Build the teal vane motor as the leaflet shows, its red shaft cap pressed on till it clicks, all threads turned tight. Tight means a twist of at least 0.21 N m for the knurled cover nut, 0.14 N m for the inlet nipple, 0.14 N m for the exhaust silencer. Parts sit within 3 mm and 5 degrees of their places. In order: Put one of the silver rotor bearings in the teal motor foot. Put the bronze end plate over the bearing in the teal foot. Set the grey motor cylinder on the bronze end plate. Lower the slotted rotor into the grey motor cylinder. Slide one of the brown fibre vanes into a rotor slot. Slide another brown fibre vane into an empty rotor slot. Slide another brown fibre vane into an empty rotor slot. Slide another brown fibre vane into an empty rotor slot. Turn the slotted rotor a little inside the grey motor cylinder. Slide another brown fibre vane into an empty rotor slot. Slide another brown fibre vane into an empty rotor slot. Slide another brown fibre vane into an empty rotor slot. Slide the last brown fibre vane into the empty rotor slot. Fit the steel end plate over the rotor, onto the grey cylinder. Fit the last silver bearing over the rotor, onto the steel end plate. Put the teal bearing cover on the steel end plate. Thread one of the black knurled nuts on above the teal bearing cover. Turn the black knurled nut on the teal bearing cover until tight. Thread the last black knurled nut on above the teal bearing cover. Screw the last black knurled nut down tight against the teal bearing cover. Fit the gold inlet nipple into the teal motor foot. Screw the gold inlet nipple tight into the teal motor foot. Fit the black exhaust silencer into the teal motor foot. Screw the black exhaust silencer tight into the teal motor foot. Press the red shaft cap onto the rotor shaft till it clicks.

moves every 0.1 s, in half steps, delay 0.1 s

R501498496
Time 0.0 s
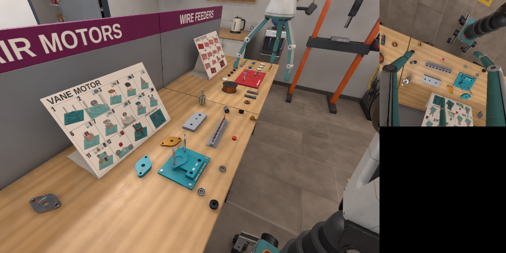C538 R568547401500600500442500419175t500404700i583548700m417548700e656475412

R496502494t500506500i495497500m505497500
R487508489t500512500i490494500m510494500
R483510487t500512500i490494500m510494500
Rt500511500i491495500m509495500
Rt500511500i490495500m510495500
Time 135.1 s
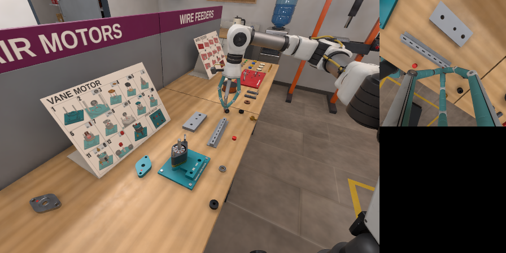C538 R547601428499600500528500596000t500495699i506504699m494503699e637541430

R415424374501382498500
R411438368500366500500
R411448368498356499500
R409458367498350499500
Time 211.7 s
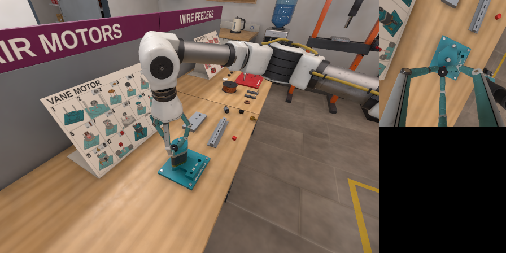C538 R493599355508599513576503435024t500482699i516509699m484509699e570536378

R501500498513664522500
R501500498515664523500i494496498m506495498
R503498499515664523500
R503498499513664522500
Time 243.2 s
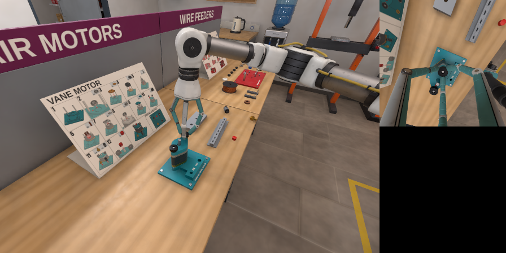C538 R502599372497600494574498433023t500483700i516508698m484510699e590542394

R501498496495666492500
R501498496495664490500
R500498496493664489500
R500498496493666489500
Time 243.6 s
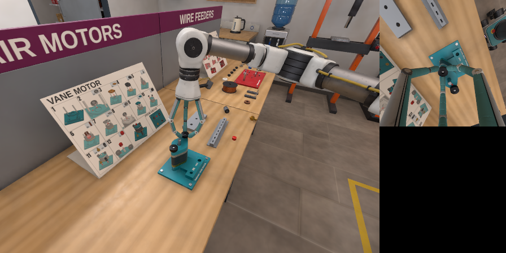C538 R502599372496600494494494400023t500483699i516509699m484510699e590542394

R500498496495666492500
R500498496495658492500i492498498m506495498
R500498496496616494500
R500498496497568497500
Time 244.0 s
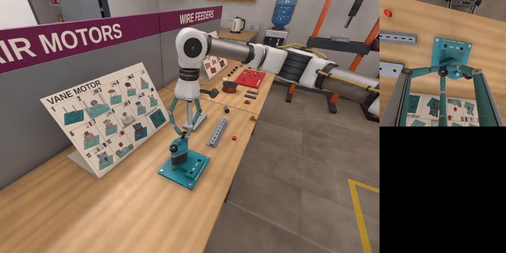C538 R502599372497600494419494442023t500483699i516509699m484510699e590543394

hold
hold
hold
hold
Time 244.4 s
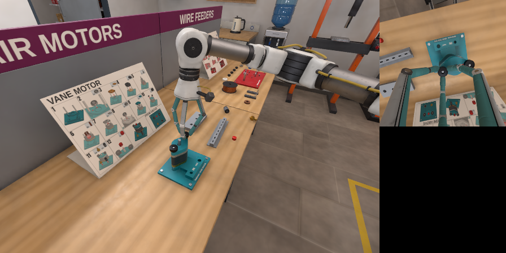C538 R502599372497600494405495469023t500483699i516509699m484509699e590543394

R500494496t500505499i495498499m504497499
R500492496500490500500t500502500i498499500m502499500
R500490496501448503500t500499500i501500500m499500500
R500492496504400506500t500499500i501501500m499501500e500492500
R500494496505362508500t500499499i502501499m499501499
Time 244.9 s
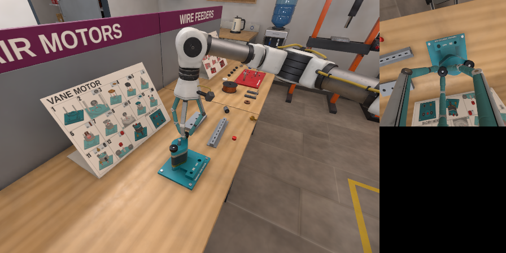C538 R502598372497600494407495463025t500481700i516509699m483509699e590543393

R501496498505344510500t500499500i502502500m498502500
R501498498505338510500t500498499i502501500m498501500
R501498498505336510500m499500500
R501498498507336511500
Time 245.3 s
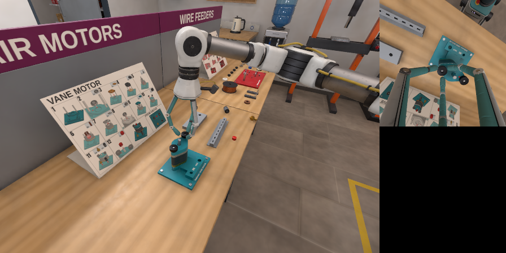C538 R502598371497600494460493409030t500478700i518511699m481511699e590542393

R501496498507336511500t500499500m500501500
R501498498507334511500i501501500
R501498496505334508500m499501500
R501498496505334508500m499500501
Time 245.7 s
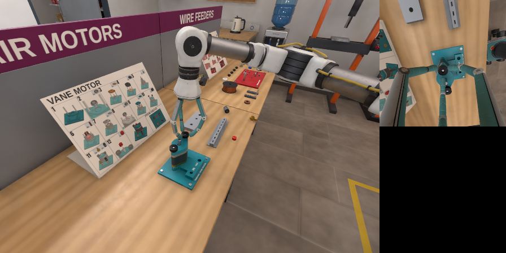C538 R502598371496600494546496411032t500477699i519511699m481511699e590542393

R501496496507334511500
R501496496507336511500
R503496497507336511500
R503498499505336510500
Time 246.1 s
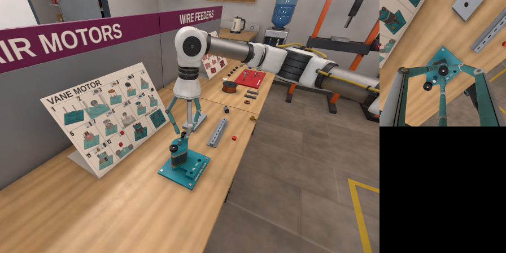C538 R502598371497600494595501470033t500477699i520512699m480512700e590542393

R501498498505334510500
R501498498505334510500
R501498496505334510500e504494501
R501496496507334511500
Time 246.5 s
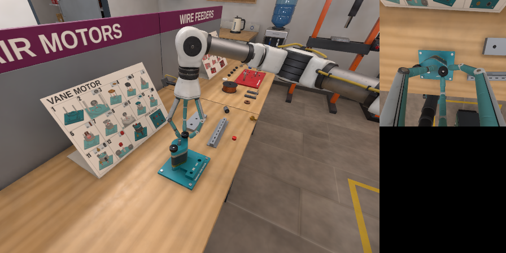C538 R502598372497600494576507565033t500477699i520512699m480512700e590542393

R501496496507334511500
R501496498507334511500
R501498498505336508500
R501500498505336508500
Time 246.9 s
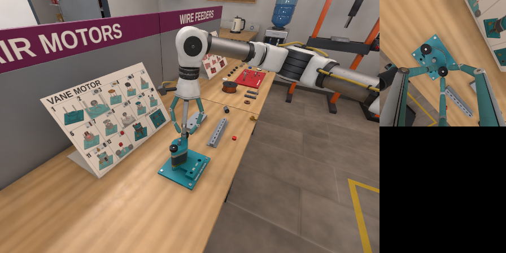C538 R502598371496600494508506600033t500477699i520512699m480512700e590541394

R501502496505336508500t500502501i499499501m503498500
R501502496505334510500t500504501i497498501m505497500
R501502496505342510500t500505500i496498500m505497500
R501500498503384508500t500502499i499499499m502499499
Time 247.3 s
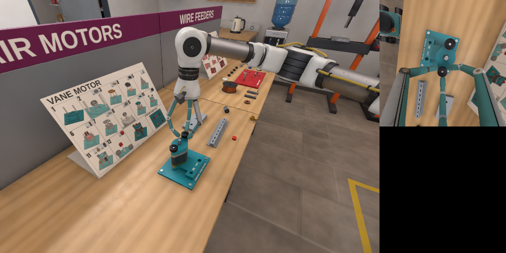C538 R502599371497600494420501560029t500479700i519511700m482510700e590542393

R501500498503440503500t500505498i495497498m507497497
R501498498501522498500t500506498i493496498m509496497
R501498496498590495500
R501496496497636492500t500504499i497498499m505498499
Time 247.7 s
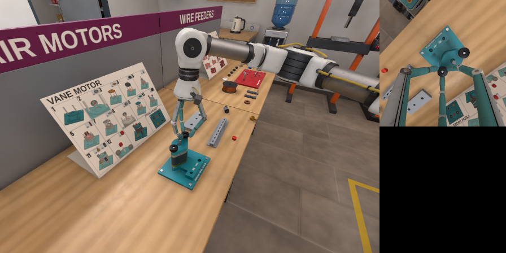C538 R502599372497600494402498520024t500481699i515509699m484508699e590542393

R501498496495656492500i496499499m504497499
R500498496495662490500
R500498496495664490500i495499499m505495498e500498500
R500498496495664490500t500505499i494498498m506495498
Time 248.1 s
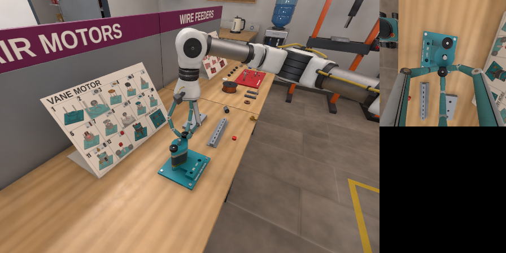C538 R502599372497600494443503582024t500482699i516508699m484509699e590542393

R501498496495666492500m507494498
R501496496495666492500i494497498m507494497
R501496496495666492500
R501498496495666490500
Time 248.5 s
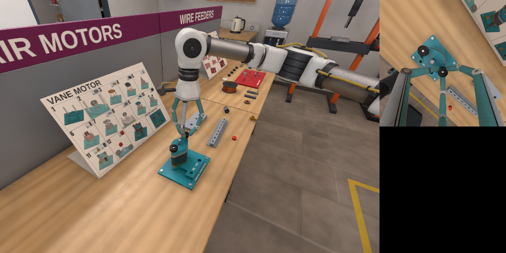C538 R502599372497600494528507596023t500482699i515509699m484509699e590542394

R500498496495666490500
R500498496495666490500
R500496496495664492500
R501496496495664492500
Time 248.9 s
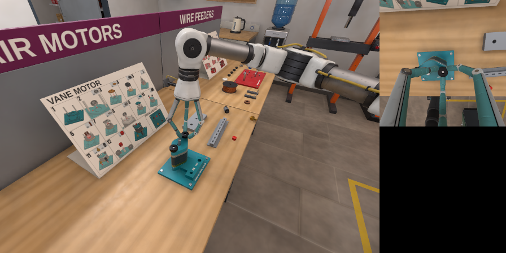C538 R502599372497600494593505537023t500482699i516509698m484509699e590542393

R501498496495664492500i493498498m506493498e504498501
R501498496495666490500
R500498496493666489500
R500498496493666489500
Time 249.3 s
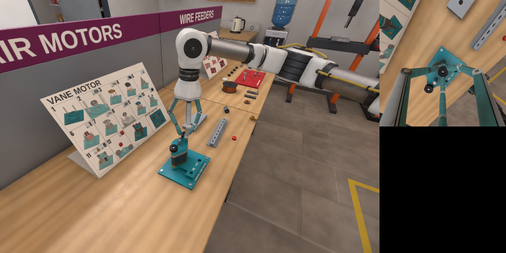C538 R502599372497600494587500452023t500482699i516509698m484509700e590542394

R500498496495666492500
R500498496495666490500
R500498496495666490500i491498498m505494498
R500498496495666490500
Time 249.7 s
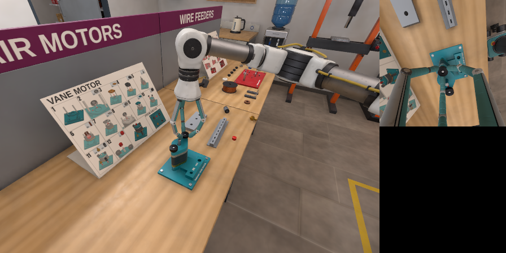C538 R502599372497600494516495402023t500482699i516509698m485508700e590542393

R501498496495666492500
R501498496495666492500
R501498498495656492500
R499498497496616494500e504500501
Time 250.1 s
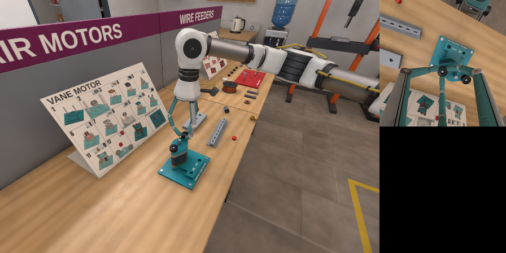C538 R502599371497600494433494426023t500481699i515509699m484507700e590543393

Ri493498498
Rt500503499i496499499m504497498
Rt500504499i495499499m505497498
Rt500505498m506497498
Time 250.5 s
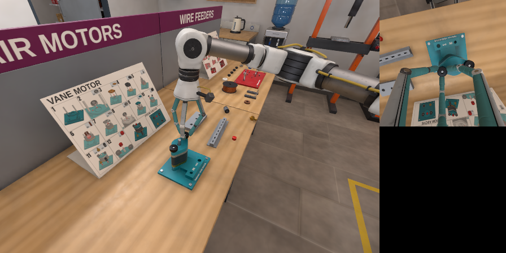C538 R502599371497600494406495467024t500481699i515509699m483507700e590542393

Rt500505499m505498499
R501496496t500504499i496499499m504498499
R501494496t500501500i499500500m501499500
R501490496500492500500t500499500i501500500m499500500
R501490496501452503500t500498500i501501500
R503490497502404505500t500498500i502501500m498501500
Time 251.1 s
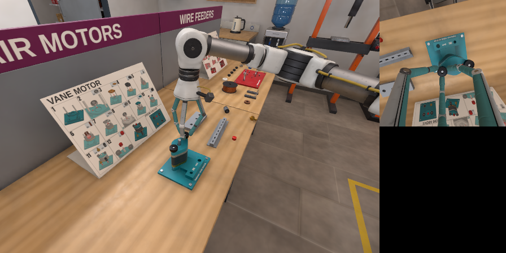C538 R502599371497600494406495467025t500480699i516509699m483508700e590542393

R503494497505364508500t500498500i502501500
R503496499505344508500t500498500i502501500m498501500
R501498498507338509500t500499500i502501500m498502500
R501498498505336508500
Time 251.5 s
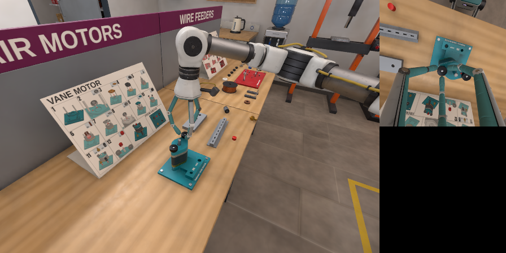C538 R502598371497600494441493420030t500477699i518510699m481509700e590542394

R501498496505334510500i501501500m500502500
R501498496505334510500i501501500
R501496496505334510500
R501496496507334511500
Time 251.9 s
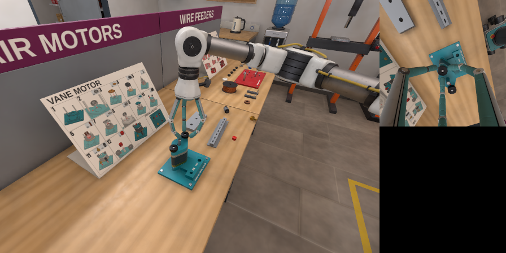C538 R502598371497600494526495403033t500477699i520511699m480511700e590542393

R501496496507334511500m500501500
R501498496507334511500
R501498498505336510500
R501498498505336510500e504496501
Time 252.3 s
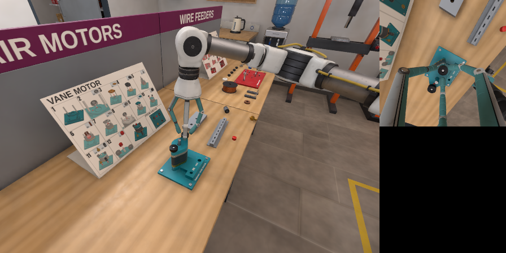C538 R502598371497600494592501460034t500477699i520512699m480512700e590542393

R501498498505336510500
R501496496507334511500
R503496497507334511500
R501496498507334511500
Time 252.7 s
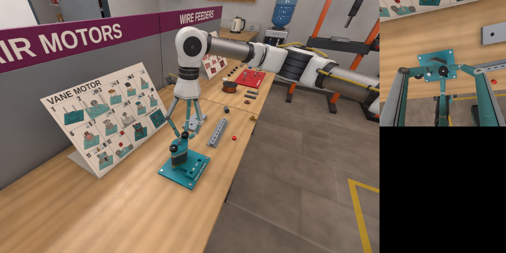C538 R502598371497600494589506546034t500477699i520512699m480512700e590542393

R501498498505334510500
R501498498505336508500
R501498496505336508500
R501498496507336511500
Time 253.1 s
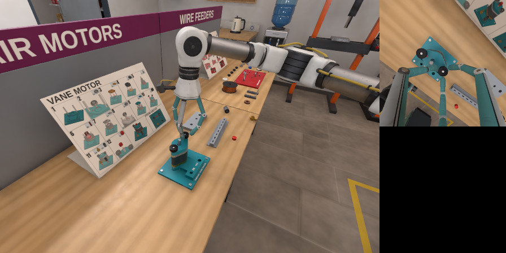C538 R502598371497600494519507598034t500477699i520512699m480512700e590542393

R501498496505334510500
R503502499505334510500t500503500i498499500m503498500
R501504498505334508500t500505500i496498500m505497500
R501504498505342508500t500505500i496498500
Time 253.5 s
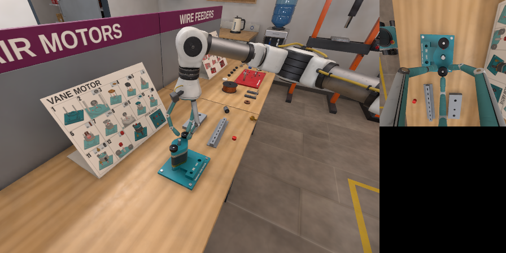C538 R502598371497600494435503576032t500478699i520512699m481511700e590542393

R501502496503384508500t500504500i496498500m503498500
R501500496502440505500t500503499i498498499m505498498
R501500496500522500500t500506498i494496498m510495497
R501498496498590495500t500504498i497498498m508498497
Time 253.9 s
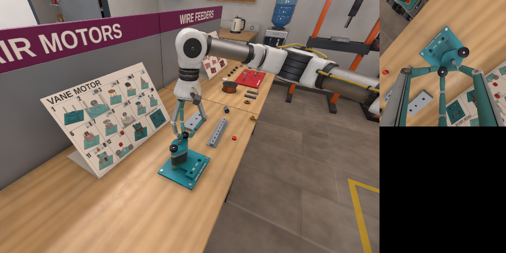C538 R502599371497600494402498517025t500481700i516510699m483509700e590542394

R501498496497636492500t500503499i497498499m507498498e502496501
R500498496495656490500i496499499m505496498
R500498496495662490500
R500498496495664492500t500504499i494499499m505494498
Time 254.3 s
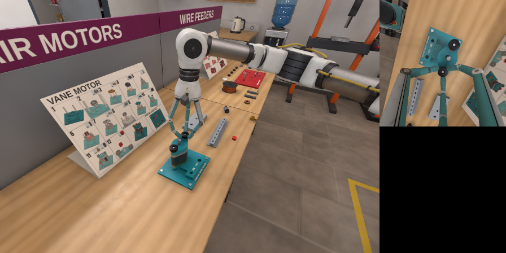C538 R502599372497600494426502568024t500482699i517509699m485510699e590542394

R501498496495664492500m506494498
R501498496495666492500t500505498i493498498m508494497
R501498496495666490500
R501498496495666490500t500505499
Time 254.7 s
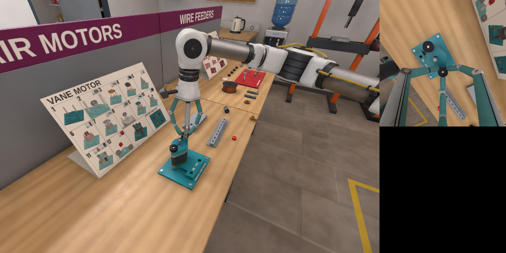C538 R502599371497600494506506600024t500482699i516509699m484510699e590542394

R501496496495666490500
R501496496495666492500
R501498496495666492500e499498502
R501498496495664492500
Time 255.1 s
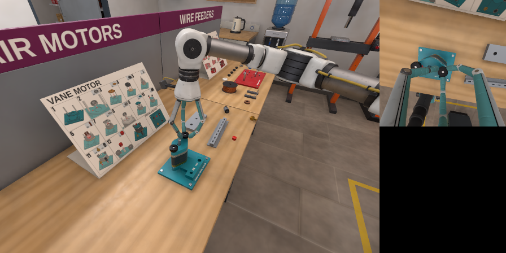C538 R502599372497600494582506557023t500482699i516509699m485510699e590543393

R501498496495664490500
R501496496493666489500i493499499m506493498
R501496496493666489500
R501498496495666492500
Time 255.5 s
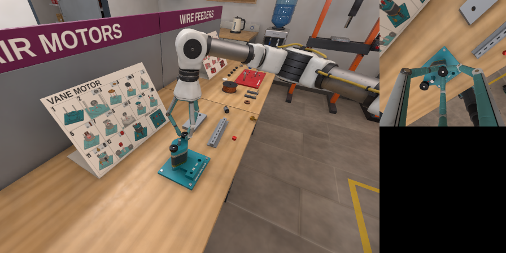C538 R502599372497600494596501472023t500482699i516509699m485509699e590542394

R501498496495666492500
R501498496495666490500
R501498496495666490500
R500498496495666490500i493499498m507495497
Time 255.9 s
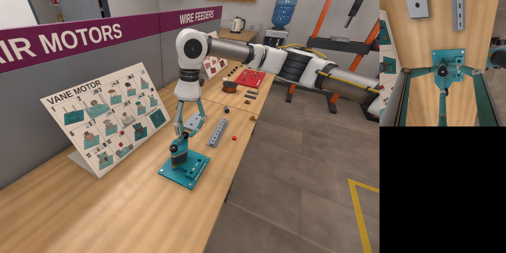C538 R502599372497600494538496408023t500482699i516509699m484508700e590543394

R500498496495666490500
R501498496495664492500e502498501
R501498496495664492500
R501498496495656492500
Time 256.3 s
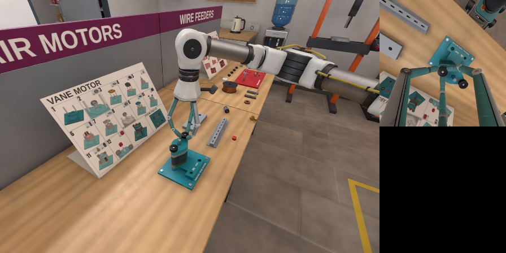C538 R502599372497600494451494413023t500482699i516509699m484508700e590543393

R501498496496616494500
R500498496497568497500
Rt500503499i496500499m506497498
Rt500504499m507497498
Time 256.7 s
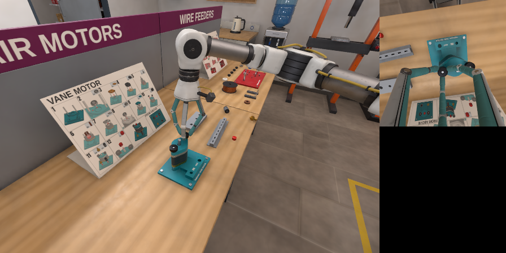C538 R502599372497600494407495464023t500482699i515510699m484508700e590543394

Ri495499499m508496498
Rt500506498i494498498m509496497
R501496496500500500500t500504499i496499499m506497498
R501492496t500501500i499500500m502499500
R501488496500492500500t500499500i501500500m499500500
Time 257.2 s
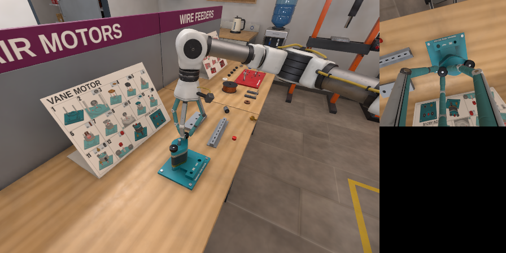C538 R502599371497600494405495468024t500482699i515509699m484509700e590543394

R501488496501454503500t500498500i501501500m499501500
R501490496502408505500t500498500i502501500m499501500
R501494498505372508500t500498500i503502500m498501500
R501496498505354508500t500498500i502501500
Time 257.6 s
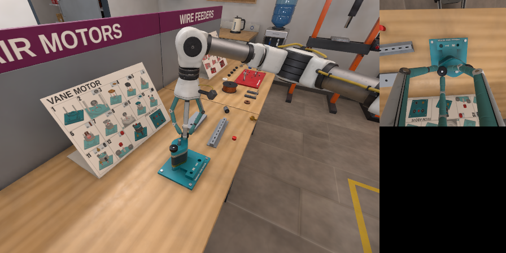C538 R502598371497600494418494444028t500479699i517511699m482510700e590542393

R501496498505348510500
R501496498505344508500i501500500m499501499
R501498496505344510500
R501498496505344510500t500499500m499501500
